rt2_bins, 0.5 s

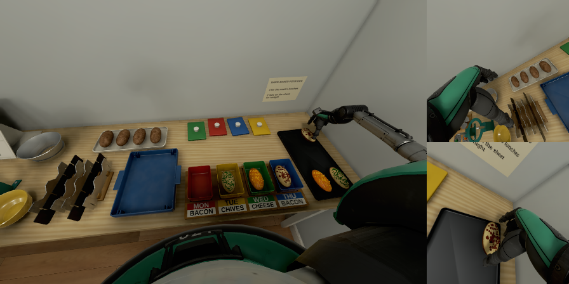R 479 -621 84, -1 0 -100, 93 -38 0, 64, tips 15 -7 124, 15 100 125, 7 43 74, -10 40 66, -21 39 60. L 445 400 484, -1 0 -100, -100 0 1, 96, tips 15 12 123, 21 -106 124, 4 -106 125, -13 -107 122, -28 -104 102. Base. Head -12 50. Camera 79 -16 609, 62 -13 -77, -21 -98 0

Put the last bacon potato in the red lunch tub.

0 136 112 119 127 127 79 87 128 128 128 128 128 128 128 128 128 128 128 128 128 128 128 128 128 128 128 128 128 0 128 128 128 128 128 128 128 128 128 128 128 128 128 128 128 128 128 128 128 128
